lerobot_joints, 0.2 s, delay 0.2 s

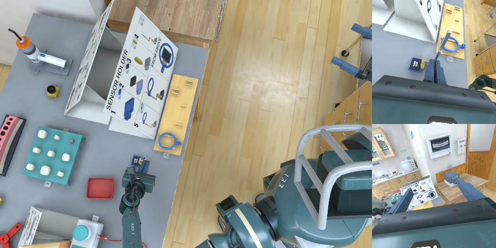R joints 41 63 27 141 -95 77 30, 353 -261 523, 89 45 -7, 45 -89 0, 110. L joints 94 93 -129 106 -35 20 -80, 421 381 61, 59 -51 -63, -65 -76 0, 3. Torso joints 445. Base. Camera 138 350 1385, 25 -13 -96, -48 -88 -1
{"right_j1.pos": 40.7, "right_j2.pos": 62.9, "right_j3.pos": 27.3, "right_j4.pos": 141.1, "right_j5.pos": -95.1, "right_j6.pos": 77.3, "right_j7.pos": 29.8, "right_grip.pos": 100, "left_j1.pos": 94.2, "left_j2.pos": 92.6, "left_j3.pos": -128.6, "left_j4.pos": 106.1, "left_j5.pos": -35.0, "left_j6.pos": 20.2, "left_j7.pos": -79.9, "left_grip.pos": 3, "t1.pos": 444.6, "forward.pos": 0.0, "left.pos": 0.0, "turn_left.pos": 0.0}

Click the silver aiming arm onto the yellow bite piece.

{"right_j1.pos": 40.6, "right_j2.pos": 62.8, "right_j3.pos": 27.4, "right_j4.pos": 141.1, "right_j5.pos": -95.1, "right_j6.pos": 77.4, "right_j7.pos": 29.8, "right_grip.pos": 100, "left_j1.pos": 94.1, "left_j2.pos": 92.2, "left_j3.pos": -129.3, "left_j4.pos": 105.8, "left_j5.pos": -32.8, "left_j6.pos": 19.6, "left_j7.pos": -82.3, "left_grip.pos": 16, "t1.pos": 444.6, "forward.pos": 0.0, "left.pos": 0.0, "turn_left.pos": 0.0}
